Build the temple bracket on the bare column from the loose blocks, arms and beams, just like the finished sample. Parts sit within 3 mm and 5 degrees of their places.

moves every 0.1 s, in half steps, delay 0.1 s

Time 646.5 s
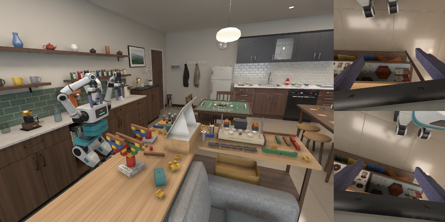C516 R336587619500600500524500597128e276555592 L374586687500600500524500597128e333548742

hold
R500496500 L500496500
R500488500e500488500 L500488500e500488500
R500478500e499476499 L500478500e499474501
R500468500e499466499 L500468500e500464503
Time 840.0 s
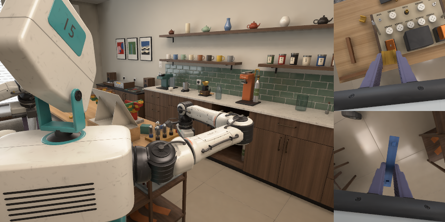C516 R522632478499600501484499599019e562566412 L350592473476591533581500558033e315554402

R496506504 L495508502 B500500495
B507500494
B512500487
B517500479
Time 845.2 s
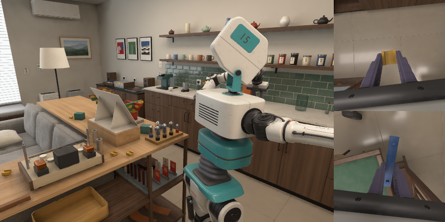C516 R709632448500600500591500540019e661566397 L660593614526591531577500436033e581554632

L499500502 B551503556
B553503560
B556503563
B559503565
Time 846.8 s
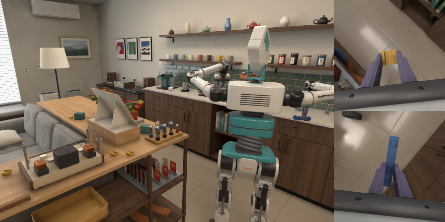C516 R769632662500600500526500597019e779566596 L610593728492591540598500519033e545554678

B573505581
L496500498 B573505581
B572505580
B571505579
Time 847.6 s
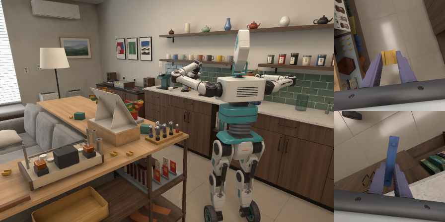C516 R717632779500600500477500597019e758566725 L545593760474591531577500564033e513554685

L500500500 B564504572
B562504570
B560504567
B558503564
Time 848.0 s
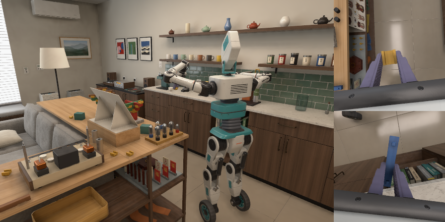C516 R676632819500600500456500590019e729566775 L513593763468591525561500579033e498554683

B555503561
B552503558
R501498498 B550502555
B547502551
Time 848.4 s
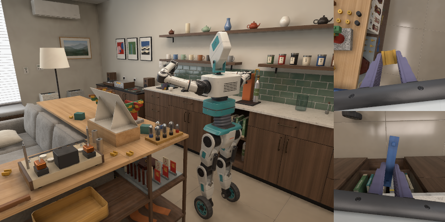C516 R635632846500600500440500580019e696566811 L486593760464591518545500589033e486554679

B543502548
B540502545
B537501541
L502500501 B533501536
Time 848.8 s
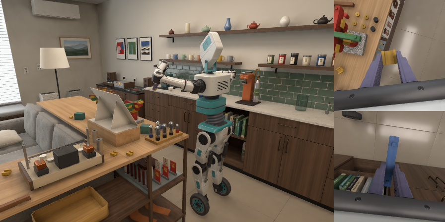C516 R601632861500600500429500570019e667566835 L465593754461591513531500595033e478554675

R502500501 B529501532
B526500529
B522500525
B518500520
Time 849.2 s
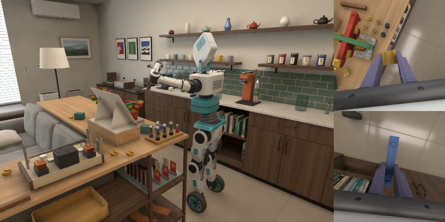C516 R577632868500600500422500563019e647566848 L452593749460591509522500598033e473554671

R503500499 B514500515
R504504500 L502504501 B510500511
R503504499 B506500507
hold
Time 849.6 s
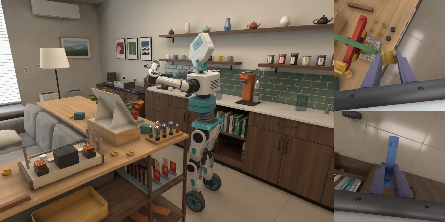C516 R566633871500600500420500559019e639566853 L447594747460591507517500598033e471555670

hold
hold
hold
hold
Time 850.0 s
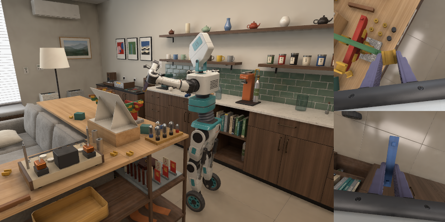C516 R566632871500600500419500559019e639566853 L447593746460591507517500599033e471555670

L496500496500514500500
L489504490500528500500
L484512488500544500500
L480516486500560500500
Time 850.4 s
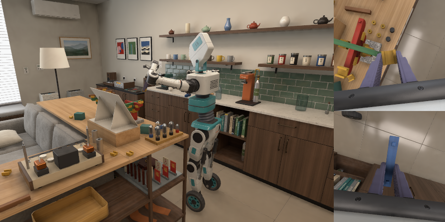C516 R566633871500600500419500559019e639566853 L445594745461591513532500595033e472557664

L481514484500572500500
L484514483500578500500
L486514484500580500500
L486516484500582500500
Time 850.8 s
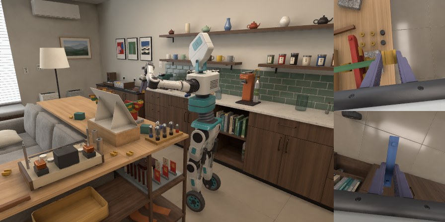C516 R566632871500600500419500559019e639566853 L442597742472591529572500569033e474563654

L487516482500582500500
L487516480500580500500
L488516479499580502500e495504511
L487514478499580502500e488500523
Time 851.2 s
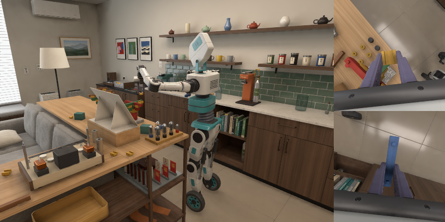C516 R566633871500600500419500559019e639566853 L438601737498591541600500506033e475567650

L487514478499576502500e485502535
L487516476499568502500e485504539
L488514479499554502500e487500536
L488510483499540502500e492498530
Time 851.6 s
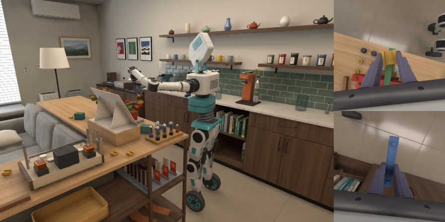C516 R566633871500600500419500559019e639566853 L435604732519591536588500453033e472568658

L493508488499526502500e492496521
L496504494500514500500
L497500496500506500500
hold
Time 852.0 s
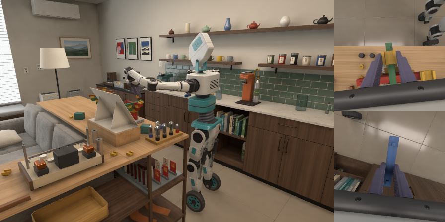C516 R566632871500600500419500559019e639566853 L434606730525591532579500438033e471567661

hold
hold
L500500500500502500500
L501502503
L511506514
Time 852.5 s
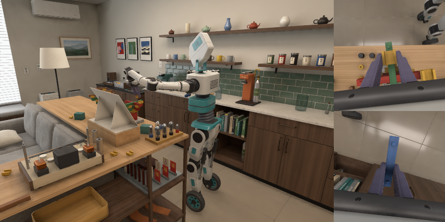C516 R566633871500600500419500559019e639566853 L434606730525591532578500438033e471567662

L520510523
L521510526
L520512523
L513510515
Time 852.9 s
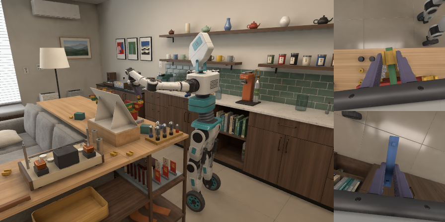C516 R566633871500600500419500559019e639566853 L438608735525591532578500437033e470569662

L505508507
L503508504
L502508501500502500500
L500510500
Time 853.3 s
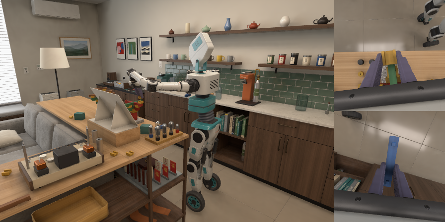C516 R566633871500600500419500559019e639566853 L439610736525591532578500437033e470569662

L500512500
L500510500
L500508500
L500506500
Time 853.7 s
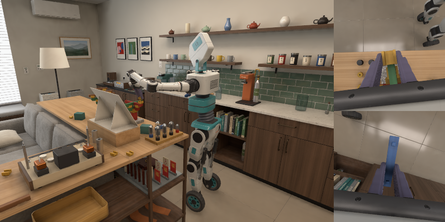C516 R566633871500600500419500559019e639566853 L439612736526591532578500437033e470570661

hold
hold
L500500500500500500513
hold
hold
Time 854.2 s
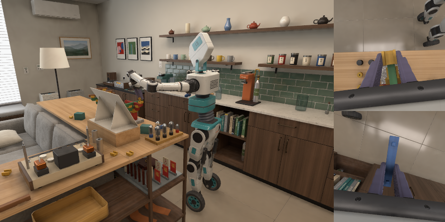C516 R566633871500600500419500559019e639566853 L439613736526591532577500437033e470570661

hold
L500498500
L500484500
L501466498500498500512
